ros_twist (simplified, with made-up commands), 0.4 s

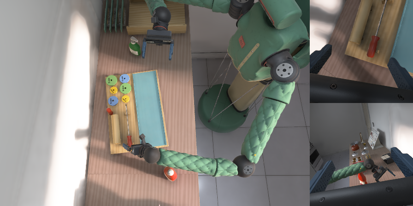R 708 9 655, 47 88 -7, 88 -47 -1, 110. L 973 247 188, 39 -57 -72, -84 12 -54, 110. Base. Camera 875 544 1607, -8 -33 -94, -93 37 -5

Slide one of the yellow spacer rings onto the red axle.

right_twist: {linear: {x: 0.000, y: -0.002, z: 0.000}, angular: {x: 0.00, y: 0.00, z: 0.00}}
right_gripper: {position: 0.110}
left_twist: {linear: {x: 0.012, y: -0.044, z: -0.128}, angular: {x: 0.31, y: 0.19, z: -0.01}}
left_gripper: {position: 0.110}
cmd_vel: {linear: {x: 0.000, y: 0.000}, angular: {z: 0.000}}
